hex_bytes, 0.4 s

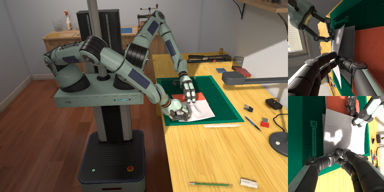R 202 737 962, 59 76 28, 80 -60 -6, 0, tips 0 -2 174, 15 6 177, -15 6 177. L 262 702 1082, 12 47 -88, -6 88 46, 0, tips 0 8 178, 15 -6 179, -15 -8 179. Camera 1499, -2 52 85, 100 4 0

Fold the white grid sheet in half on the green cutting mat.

85CA837C1800800800FFF8007D281F80082581B80082481B8007FF801800800800FFF800800800800800800800800800
